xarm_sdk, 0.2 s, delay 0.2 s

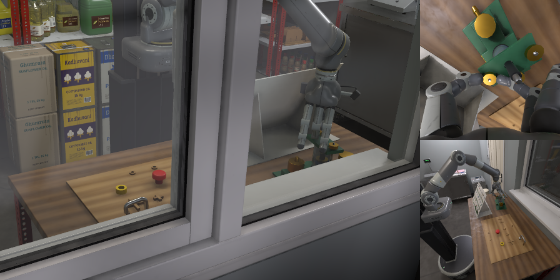R 690 186 950, 0 0 -100, 65 -76 0, 25, tips 0 -25 158, 30 124 158, 0 23 160, -30 125 157. Base. Camera 1800 -945 1641, -75 51 -43, 54 84 6
arm.set_servo_cartesian([690.5, 186.5, 949.6, -179.9, 0.0, 40.4])
arm.set_gripper_position(138)
arm.move_thumb(0.0, -25.5, 158.4)
arm.move_index(30.3, 124.2, 157.5)
arm.move_middle(0.0, 22.6, 160.2)
arm.move_ring(-30.3, 124.7, 156.6)
base.move(0.0, 0.0, 0.0)

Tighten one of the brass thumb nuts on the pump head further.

arm.set_servo_cartesian([691.0, 186.0, 949.5, -180.0, 0.0, 1.3])
arm.set_gripper_position(29)
arm.move_thumb(0.0, -11.7, 150.5)
arm.move_index(30.3, 118.2, 162.5)
arm.move_middle(0.0, -0.2, 147.5)
arm.move_ring(-30.3, 117.8, 162.6)
